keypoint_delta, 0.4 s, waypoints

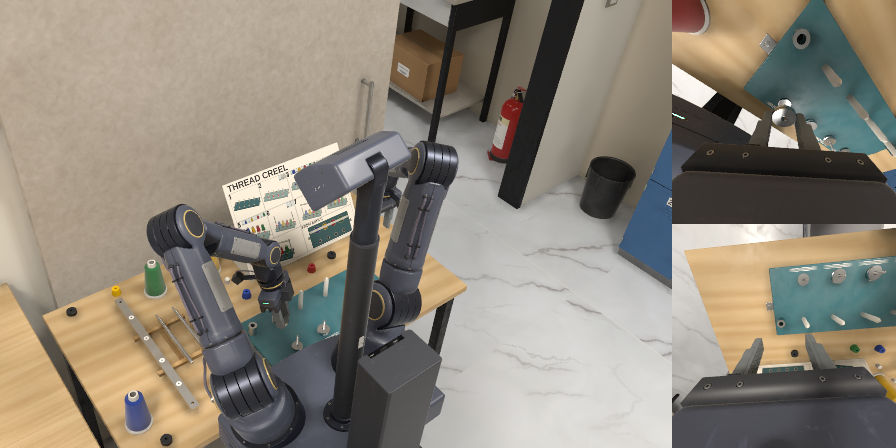R 196 1215 1440, 0 100 0, -78 0 -62, 60. L -52 1318 1179, 24 97 -6, 24 1 97, 33. Base. Camera 1436, 4 64 77, 100 -7 0

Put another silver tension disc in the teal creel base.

R500500500 L538517501501499478498500506 B500500500
